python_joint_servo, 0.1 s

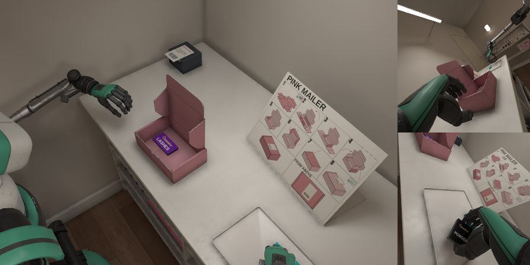R joints 75 73 -64 70 110 -64 -52, 566 -467 858, 0 -2 -100, 75 66 -1, 51, tips 16 16 125, 21 82 125, 4 82 125, -13 81 121, -27 79 109. L joints 20 51 2 92 126 -68 -73, 523 276 907, 29 -63 -72, -31 65 -69, 41, tips 15 -19 125, 21 -75 126, 4 -75 125, -12 -76 122, -28 -78 109. Torso joints 190. Base. Camera 227 -647 1820, 38 55 -75, 81 -59 -2
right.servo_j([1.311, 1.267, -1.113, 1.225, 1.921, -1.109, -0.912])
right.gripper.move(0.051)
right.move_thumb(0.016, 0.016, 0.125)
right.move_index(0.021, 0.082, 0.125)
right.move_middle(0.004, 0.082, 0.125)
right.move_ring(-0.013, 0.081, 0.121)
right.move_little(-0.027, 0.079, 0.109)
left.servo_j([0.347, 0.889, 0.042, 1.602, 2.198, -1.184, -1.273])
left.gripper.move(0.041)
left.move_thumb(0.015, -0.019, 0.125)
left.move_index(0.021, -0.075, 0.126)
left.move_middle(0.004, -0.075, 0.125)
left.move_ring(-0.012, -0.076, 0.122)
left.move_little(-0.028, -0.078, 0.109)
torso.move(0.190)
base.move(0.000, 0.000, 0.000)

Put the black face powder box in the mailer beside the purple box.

right.servo_j([1.337, 1.269, -1.099, 1.229, 1.907, -1.146, -0.891])
right.gripper.move(0.036)
right.move_thumb(0.016, 0.030, 0.123)
right.move_index(0.021, 0.073, 0.125)
right.move_middle(0.004, 0.078, 0.124)
right.move_ring(-0.013, 0.079, 0.121)
left.gripper.move(0.042)
left.move_index(0.021, -0.075, 0.125)
left.move_ring(-0.012, -0.075, 0.122)
